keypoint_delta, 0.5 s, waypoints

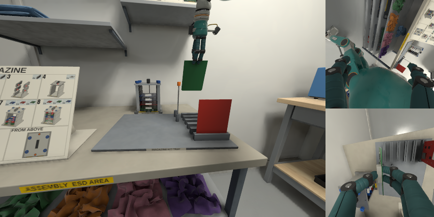R 156 -76 557, -1 98 21, 3 21 -98, 5, tips 0 -11 144, 12 11 146, -12 11 146. L -242 144 -363, 21 58 79, -25 -75 62, 126, tips 0 75 145, 12 -74 147, -12 -74 147. Base. Head -46 16. Camera 230, 0 28 96, 100 0 0

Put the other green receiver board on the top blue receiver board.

R447501465498460572497471587t500531480i500475487m500473486 L500500500 B500500500
